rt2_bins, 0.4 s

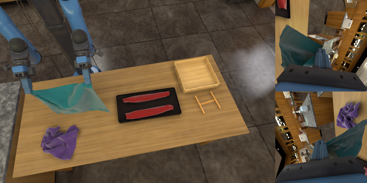R 591 -20 432, 85 -1 -53, -53 1 -85, 2. L 596 273 432, 85 -2 -53, 53 -2 85, 2. Base. Camera 1034 459 1121, -44 6 -90, 19 98 -2

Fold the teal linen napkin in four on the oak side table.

0 133 124 111 128 137 128 247 133 134 110 128 138 128 246 128 128 128
